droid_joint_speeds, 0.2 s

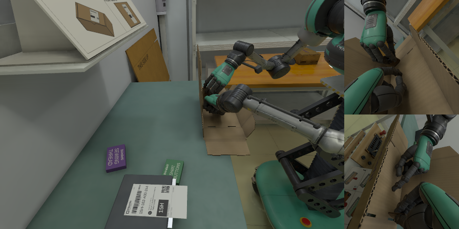R joints 28 25 -27 121 30 -73 -39, 521 -82 836, 51 -18 -84, 35 94 1, 0, tips 14 39 124, 22 49 125, 4 52 126, -12 54 121, -29 50 110. L joints 51 41 -52 99 84 -50 -52, 524 40 796, 24 -22 -94, -11 96 -26, 0, tips 33 -78 95, 29 -111 121, 5 -40 64, -10 -37 59, -22 -38 55. Torso joints 194. Base. Camera 604 647 1201, 11 -84 -54, -99 -9 -7

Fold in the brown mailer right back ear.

[-0.02, 0.01, 0.00, 0.00, 0.00, 0.02, 0.00, 1.00, 0.000, 0.000, 0.000, 0.000, 0.000, 0.000, 0.000, 0.001, 0.001, -0.004, 0.018, 0.007, -0.007, 0.004, 0.000, 0.00, 0.00, 0.00, 0.00, 0.00, 0.00, 0.00, 1.00, 0.000, 0.000, 0.000, 0.000, 0.000, 0.000, 0.000, 0.000, 0.000, 0.000, 0.000, 0.000, 0.000, 0.000, 0.000, 0.000, 0.000, 0.000, 0.00]
